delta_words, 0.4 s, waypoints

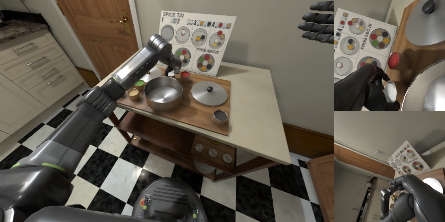R 321 49 266, -99 -11 5, 2 27 96, 96, tips 15 -12 123, 21 106 124, 4 106 125, -13 107 122, -28 104 102. L 18 376 554, -22 93 30, -80 0 -60, 32, tips 15 -13 124, 15 -76 125, 6 -44 73, -10 -40 65, -21 -39 59. Camera 429, -1 79 61, 100 2 0

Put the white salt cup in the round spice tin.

R right 0 tipaway 0 L right 1 up 31 close 15t500487498i501513498m500500496r500500496l501500496
